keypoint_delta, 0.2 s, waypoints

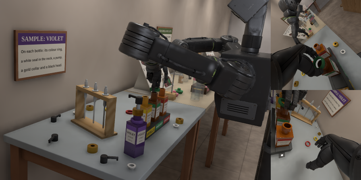R 141 277 1353, 1 100 0, -97 1 -24, 62, tips 12 2 105, 17 76 105, 3 77 106, -10 77 102, -23 75 92. L 109 266 1148, 0 100 -1, -27 -1 -96, 38, tips 12 -14 104, 20 -64 105, 6 -64 106, -8 -36 47, -18 -35 43. Base. Camera 1249, 2 24 97, 100 -9 0

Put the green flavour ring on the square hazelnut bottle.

R500500500505500501496500499i500501500m500500500r500500500l499503499 L500500500504500515496500485t500489499i499505499m500505499r500500500l500500500 B500500500
